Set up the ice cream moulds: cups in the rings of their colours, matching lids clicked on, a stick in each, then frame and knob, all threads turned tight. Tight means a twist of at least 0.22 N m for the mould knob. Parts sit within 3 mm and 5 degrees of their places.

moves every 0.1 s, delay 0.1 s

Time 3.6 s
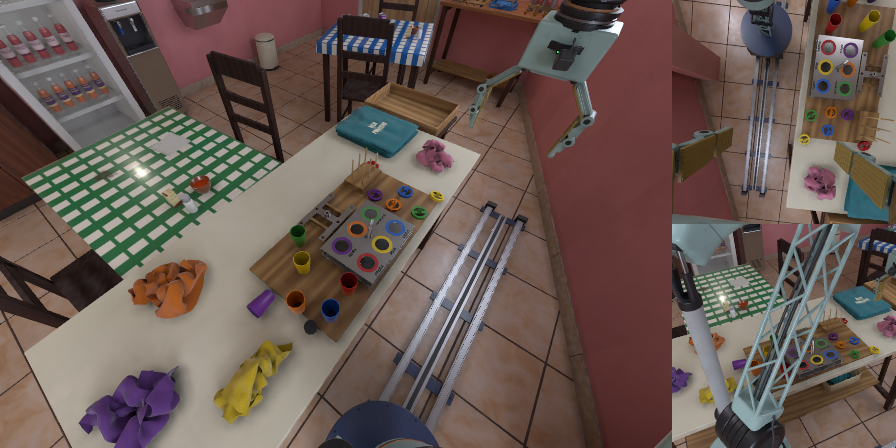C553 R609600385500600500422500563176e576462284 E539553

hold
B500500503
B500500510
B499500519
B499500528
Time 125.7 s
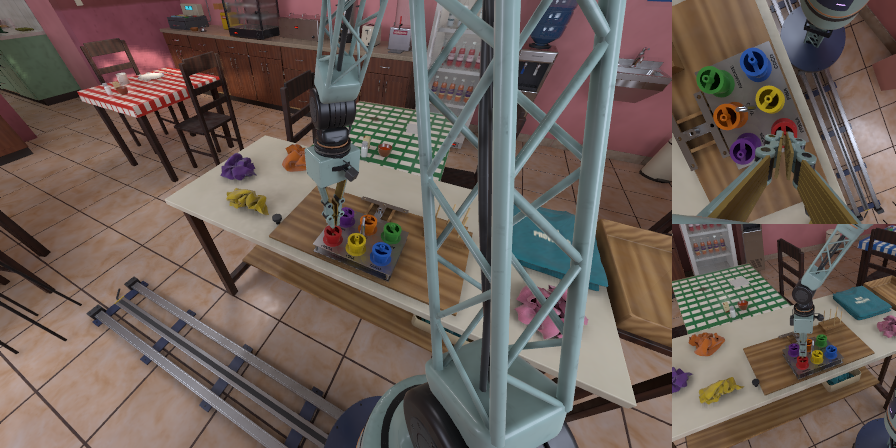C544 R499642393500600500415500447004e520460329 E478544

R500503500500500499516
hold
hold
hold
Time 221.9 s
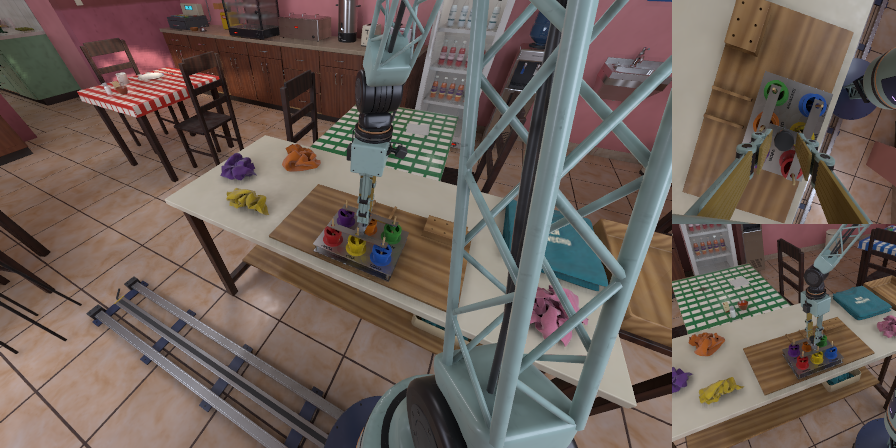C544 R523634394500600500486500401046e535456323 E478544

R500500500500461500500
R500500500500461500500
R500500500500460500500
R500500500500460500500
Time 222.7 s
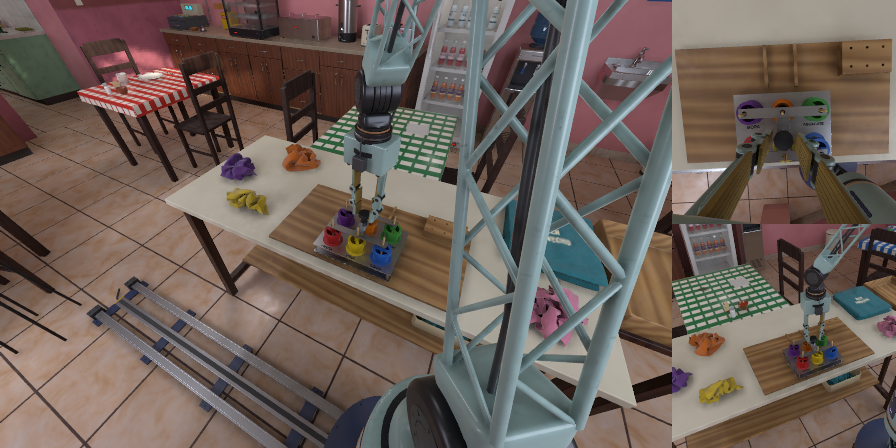C544 R523634394500600500580500440046e534456323 E478544

R500500500500500500460
R500500500500500500460
R500500500500501500460
R500500500500501500460
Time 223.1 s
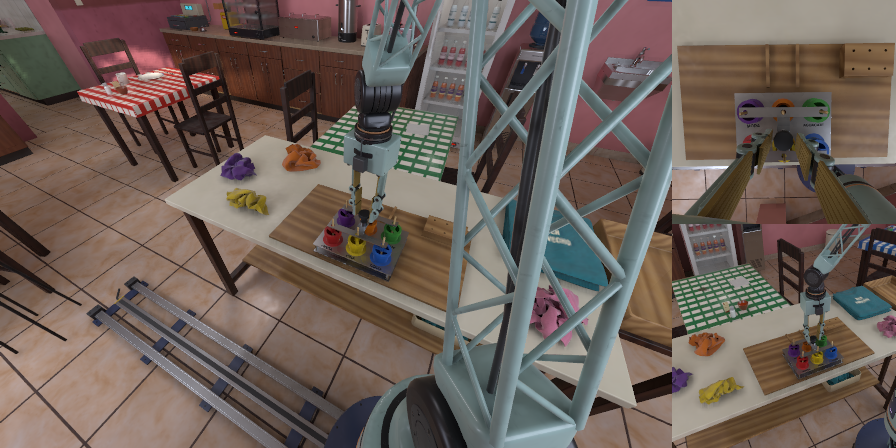C544 R523634394500600500580500441037e534456323 E478544

hold
hold
R501500500500502500500
R501500500500515500500
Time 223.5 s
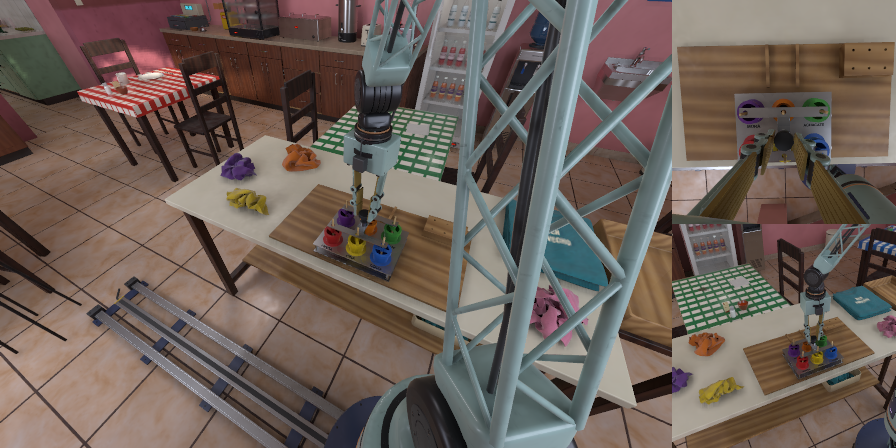C544 R523634394500600500580500440036e534456323 E478544

R501500500500531500500
R501500500500539500500
R501500500500540500500
R501500500500540500500
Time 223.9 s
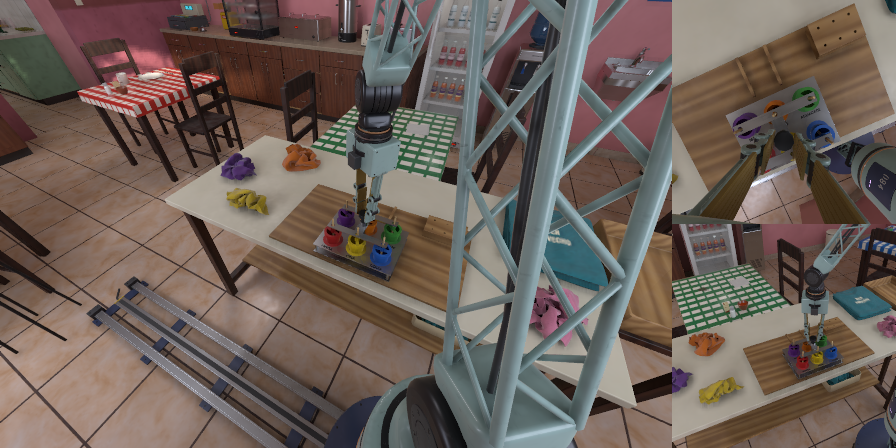C544 R523634394500600500544500410036e534456323 E478544

R501500500500540500500
R500499500500540500500
R500499500500540500500
R501499500500541500500
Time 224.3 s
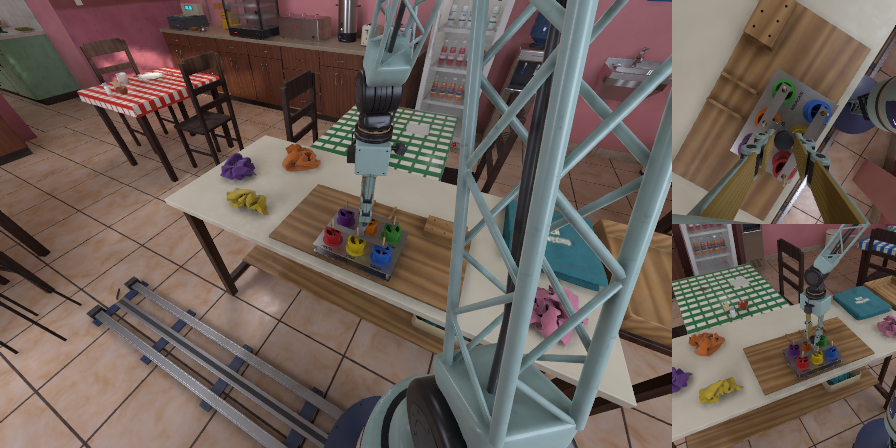C545 R523634394500600500484500401036e535456323 E478544

R501499500500540500500
R501499500500539500500
R500499500500540500500
R501499500500540500500
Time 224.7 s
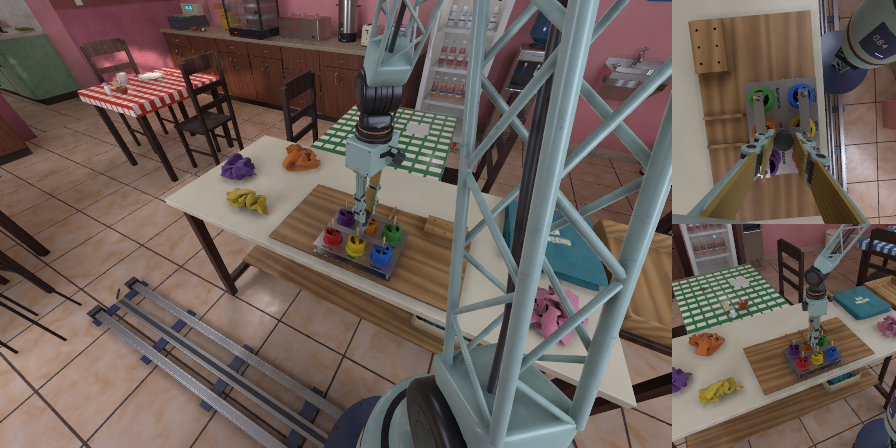C544 R523634394500600500429500429036e535456323 E478544

R501499501500539500500
R501499501500539499500
R501499501500539500500
R501499501500540500500
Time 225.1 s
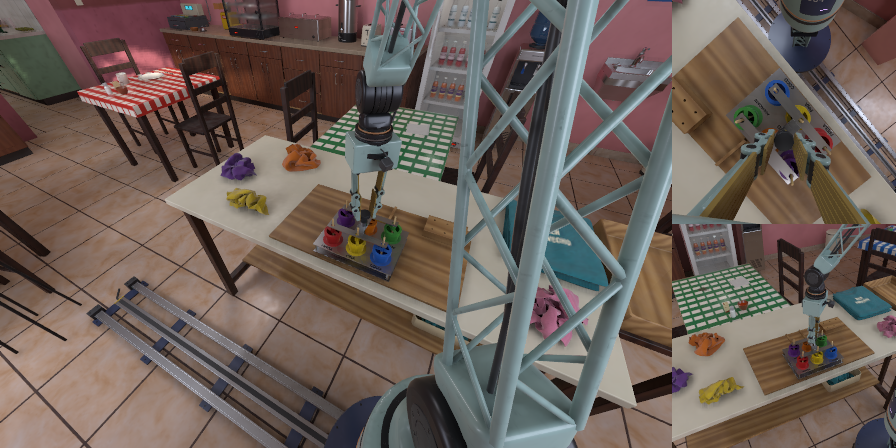C544 R523634394499600500400499491036e535456323 E478544

R501499501500540499500
R501499501500539500500
R501499501500539500500
R501499501500540499500
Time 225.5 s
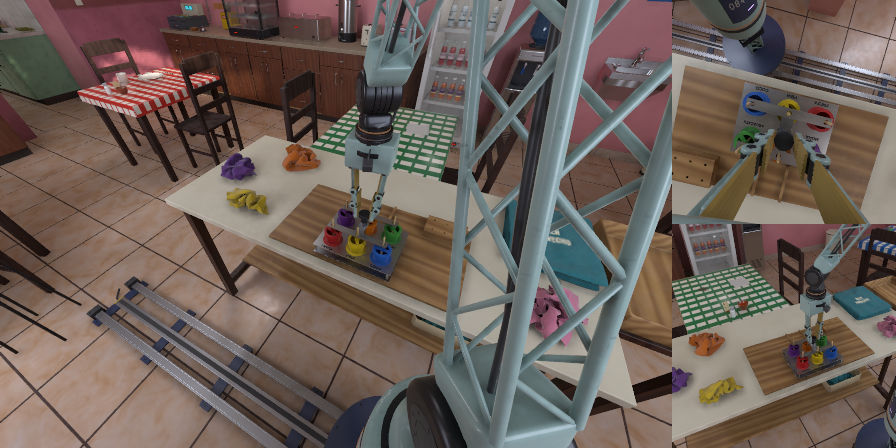C544 R523634394499600500414500551036e535456323 E478544

R501499501500540499500
R501499501500539499500
R502499501500539499500
R502499500500540499500
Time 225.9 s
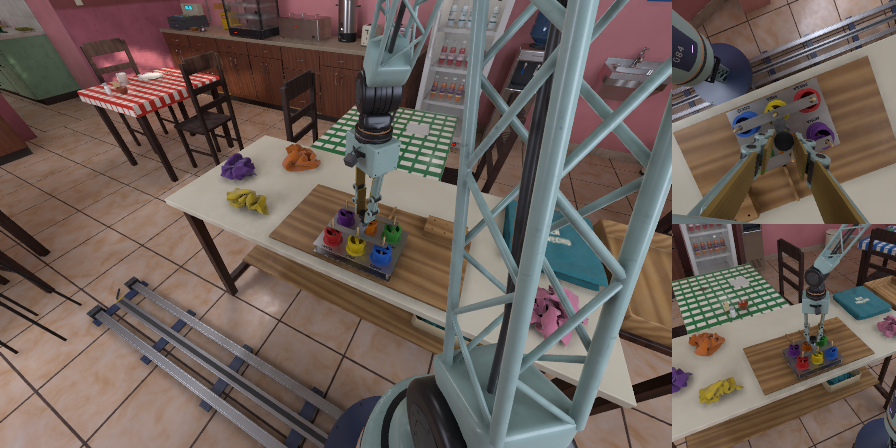C544 R523634394500600500452500588036e535456323 E478544

R502499500500540500500
R501499500500539500500
R501499500500539499500
R502499500499540499500
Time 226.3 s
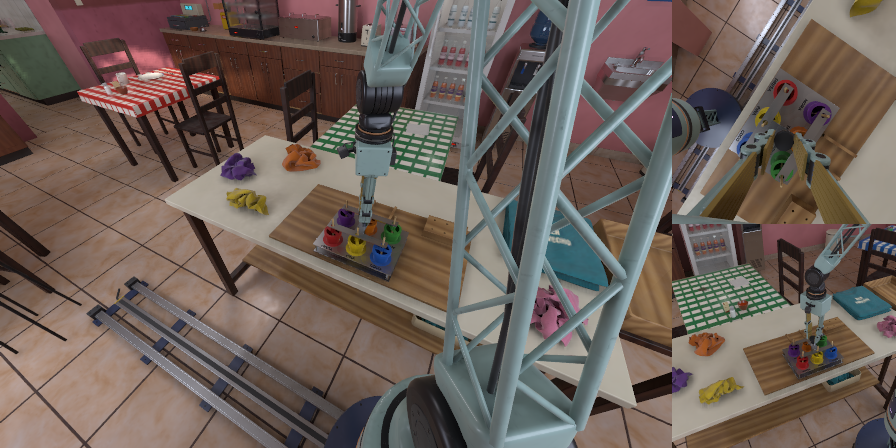C544 R523634394499600500511500599036e535456323 E478544

R502499500500539500500
R501499500500526501500
hold
hold
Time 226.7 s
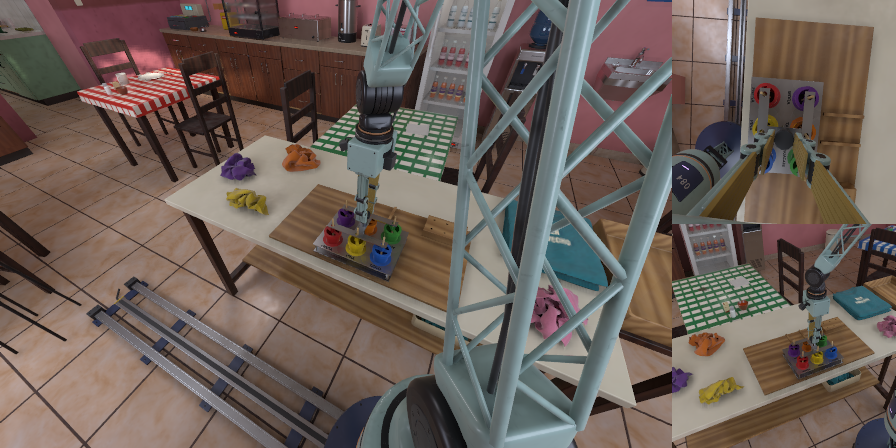C545 R523634394500600500553500585036e535456323 E478544

R500499501500502500513
hold
R500499501500501500500
R500500500
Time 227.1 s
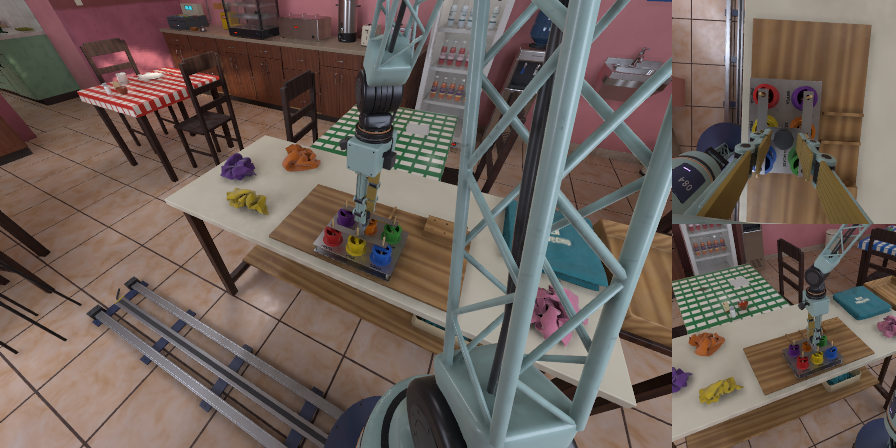C544 R523634394500600500554500584049e535456323 E478544

hold
R500493500
R500484500500500500531
R500469500
R500457500
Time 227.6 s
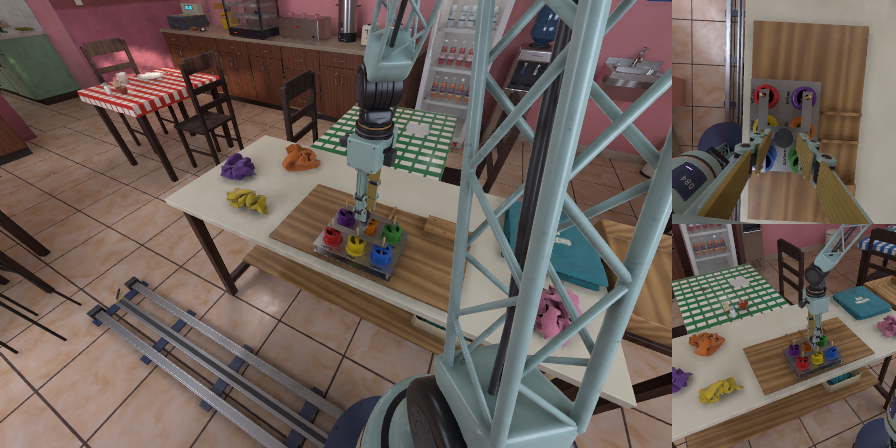C544 R523630394500600500554500584049e535455320 E478544

R500454499
R500459500
R500470501
R500481500
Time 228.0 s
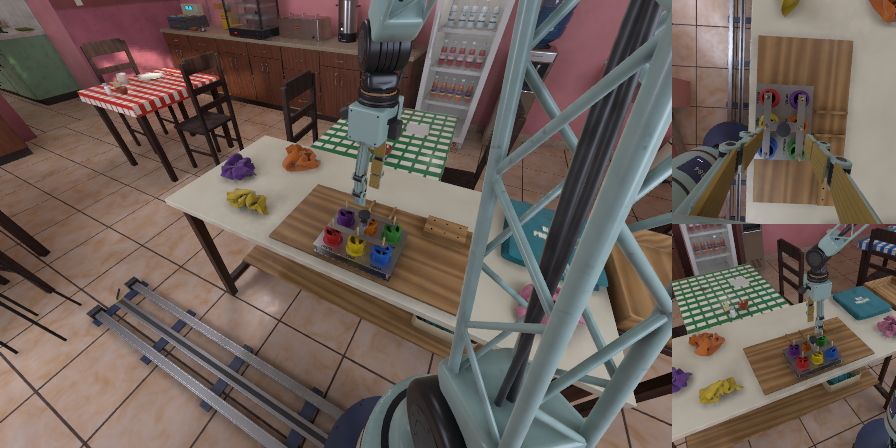C545 R523612394500600501554499584080e537449305 E478544

R500493500
R500498500
hold
hold
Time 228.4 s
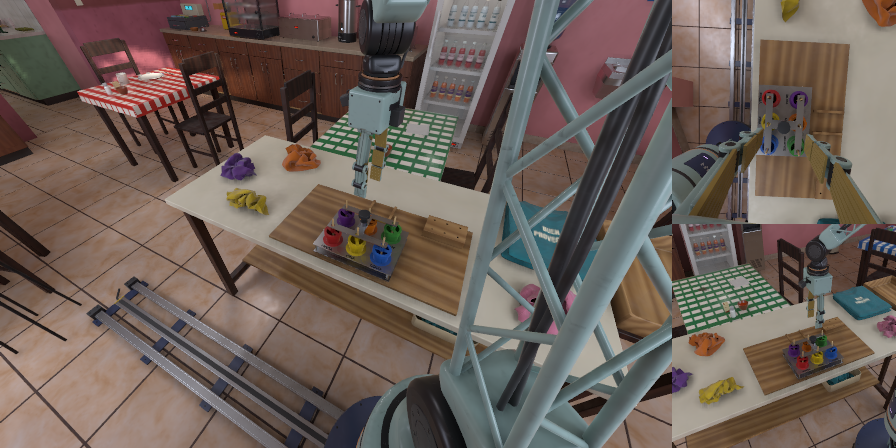C545 R524606394500600500554500584080e538448302 E478544

hold
hold
hold
hold
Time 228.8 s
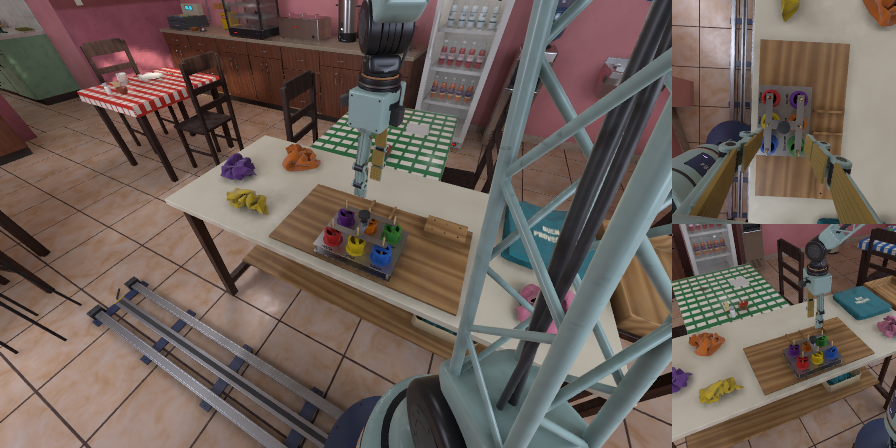C544 R524606394500600500554500584080e538448303 E478544

hold
hold
hold
hold
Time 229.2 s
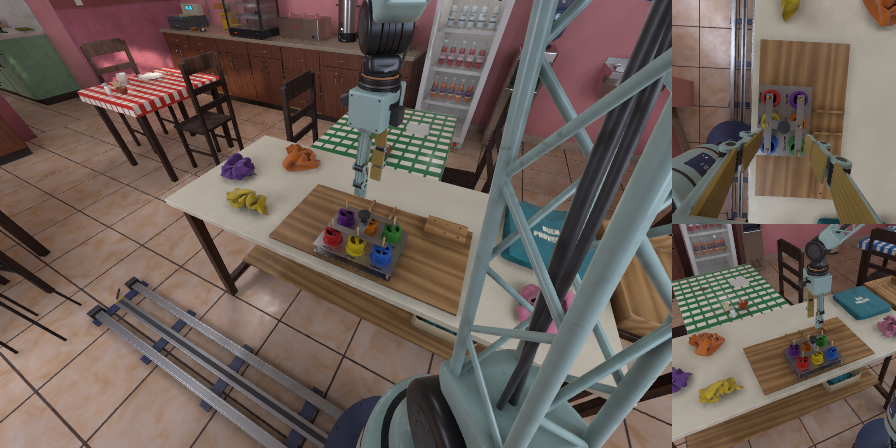C544 R524606394500600500554500584080e538448303 E478544

done
